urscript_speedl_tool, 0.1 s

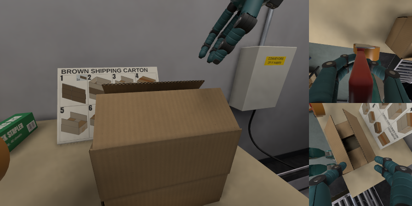R 119 -9 263, -43 89 13, 17 -6 98, 66, tips 0 -42 145, 12 41 147, -12 41 147. L -290 11 121, 9 97 -21, 94 -2 34, 16, tips 0 17 145, 12 -16 146, -12 -16 147. Base. Head 0 20. Camera 301, 0 34 94, 100 0 0

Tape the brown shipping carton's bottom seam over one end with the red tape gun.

speedl(in_tool([0.004, -0.002, 0.010, 0.00, 0.00, 0.00]), a=5) # right
rq_move(122) # right
set_thumb([0.000, 0.000, 0.000]) # right
set_index([0.000, 0.000, 0.000]) # right
set_middle([0.000, 0.000, 0.000]) # right
speedl(in_tool([-0.028, 0.077, -0.208, -0.44, 0.20, 0.10]), a=5) # left
rq_move(254) # left
set_thumb([0.000, 0.000, 0.000]) # left
set_index([0.000, 0.000, 0.000]) # left
set_middle([0.000, 0.000, 0.000]) # left
set_base([0.000, 0.000, 0.00])
set_head([0.00, 0.00])
